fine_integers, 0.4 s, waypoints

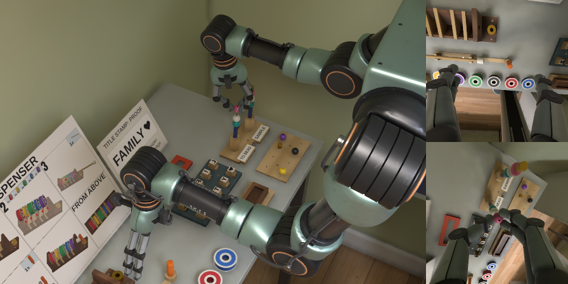R 515 -309 968, -17 -12 -98, -89 -41 21, 8, tips 0 -14 146, 12 11 146, -12 12 147. L 487 175 971, 0 0 -100, 0 -100 0, 126, tips 0 75 145, 12 -74 147, -12 -74 147. Base. Camera 15 868 2127, 30 -63 -71, -89 -45 2
51471,-30875,96765,24846,-15817,-1237,836,0,-1376,14604,1152,1123,14631,-1151,1219,14661,48681,17477,97069,-31412,-1,32,12610,0,7515,14544,1152,-7409,14653,-1151,-7409,14653,0,0,0

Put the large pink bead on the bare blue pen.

51501,-30833,95417,24849,-15820,-1227,0,0,-820,14419,1151,907,14569,-1152,522,14416,48697,17514,97056,-31414,-1,17,12610,0,7516,14544,1152,-7410,14652,-1151,-7410,14652,19,-6,11
